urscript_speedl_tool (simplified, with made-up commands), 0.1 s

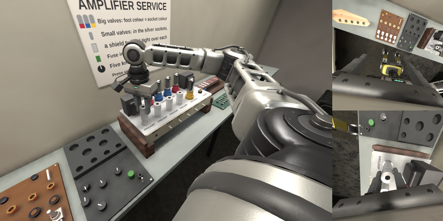R -88 302 394, 0 100 0, -90 1 43, 31. L -351 -82 22, 0 100 0, 67 0 74, 110. Base. Head -48 38. Camera 496, 0 61 79, 100 0 0

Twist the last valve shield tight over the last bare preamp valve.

right: speedl(in_tool([0.000, 0.000, 0.049, -0.04, 0.02, 0.09]), a=5)
right: rq_move(193)
left: speedl(in_tool([0.000, 0.000, 0.000, 0.00, 0.00, 0.00]), a=5)
left: rq_move(0)
set_base([0.000, 0.000, 0.00])
set_head([0.00, 0.00])
